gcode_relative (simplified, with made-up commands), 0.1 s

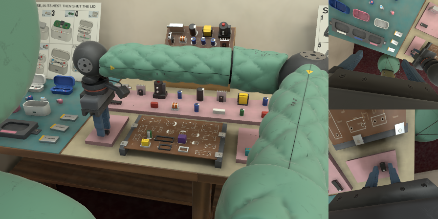R 652 66 853, 0 0 -100, -99 13 0, 28. L 680 293 1086, 0 0 -100, 0 -100 0, 110. Camera -57 -213 1350, 85 12 -52, 12 -99 -4

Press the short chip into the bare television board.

T1 G91 G1 X-0.5 Y0.0 Z-0.3
